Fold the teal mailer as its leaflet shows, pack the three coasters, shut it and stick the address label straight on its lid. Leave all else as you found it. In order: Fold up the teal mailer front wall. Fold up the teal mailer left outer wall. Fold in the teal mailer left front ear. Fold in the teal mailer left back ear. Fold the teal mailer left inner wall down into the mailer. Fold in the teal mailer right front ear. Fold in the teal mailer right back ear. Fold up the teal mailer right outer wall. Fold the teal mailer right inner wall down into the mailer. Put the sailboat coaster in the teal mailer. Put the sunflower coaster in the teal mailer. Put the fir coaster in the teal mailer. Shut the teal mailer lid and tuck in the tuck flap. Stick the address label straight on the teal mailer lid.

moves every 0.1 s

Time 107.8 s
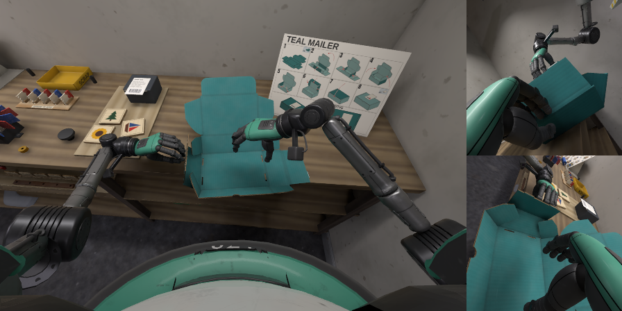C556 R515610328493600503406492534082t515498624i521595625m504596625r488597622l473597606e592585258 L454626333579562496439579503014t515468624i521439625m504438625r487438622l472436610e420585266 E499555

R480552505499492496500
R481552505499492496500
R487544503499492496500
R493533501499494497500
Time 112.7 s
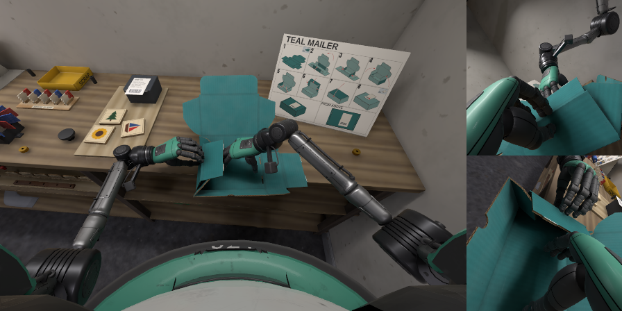C556 R507632330500600501402500520091t515494624i521600626m504600626r487600622l472600604e583588263 L471624330580559509441580494014t515468624i522441624m508437625r487438622l472436610e425594249 E499555

R499500502
R498500503 Li498508498m498524487
Rm500501499
Li500507498
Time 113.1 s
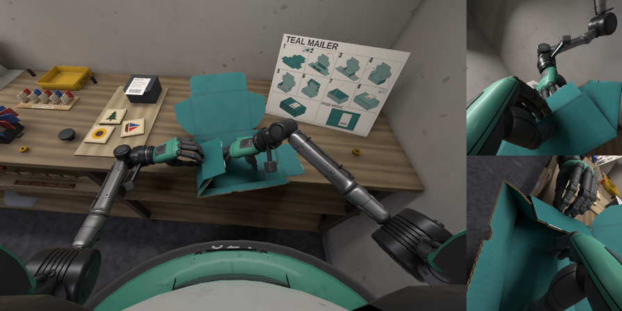C556 R507632330500600500402500520091t515494624i521600626m504600625r488600622l472600604e582588264 L471624330580560508441580495013t515468624i519441625m503439625r487438622l472436610e425594250 E499555

Li500507498
Li500506498
R498501507500498500500t500504500i500496499m501496500r500496500l500499501 Li501506498m503522488
R495503518500494500500 Li501505498
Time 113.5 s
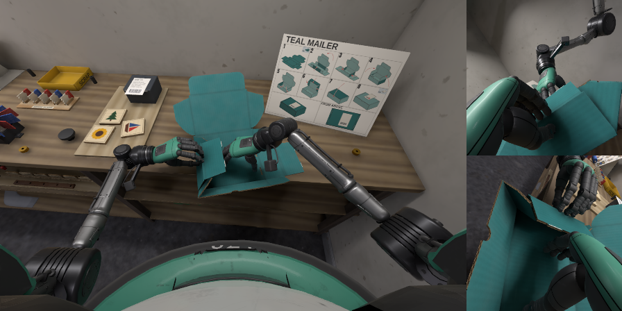C556 R507632332500600500402500519086t515496624i521597626m504598625r488598622l472600605e582588264 L471624330580560509440580495014t515468624i520440625m502439625r487438622l472436610e425594250 E499555

R495505522500493500500t500501500i500500499m500499500l500497501
R496506516500494500500t500501500i501500500m500499500l500498501 Li501505498m504521488
R498509507500496500500i500499500 Lt501499501i501504499
R499513503
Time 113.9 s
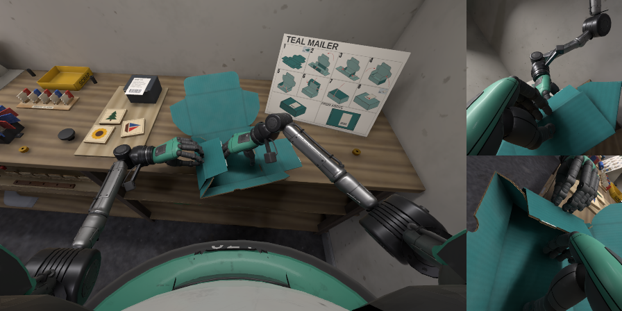C556 R506635337500600500401500511083t515498624i521596625m504595625r488597622l473596606e578586270 L471624330579560509440580495013t514467624i521440625m501439625r487438622l472436610e425594250 E499555

R499512502 L497509499m504521488
R499508501500500499500m499501501 L495508499i500504499
L494508498t501501500i500503499
Rm498503501 L493508496
